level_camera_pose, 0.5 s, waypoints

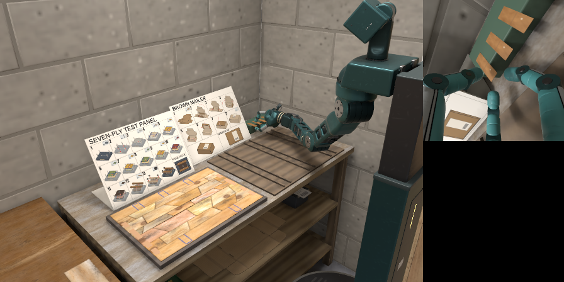R 234 804 1835, -57 57 59, 40 82 -41, 35, tips 0 -26 152, 22 13 152, -22 13 152. Base. Camera 867, -1 44 90, 100 3 0
R558701709443557559540582459035t500500500i500500500m500500500 B500500500

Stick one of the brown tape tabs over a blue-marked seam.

R558702709443557559540582459034
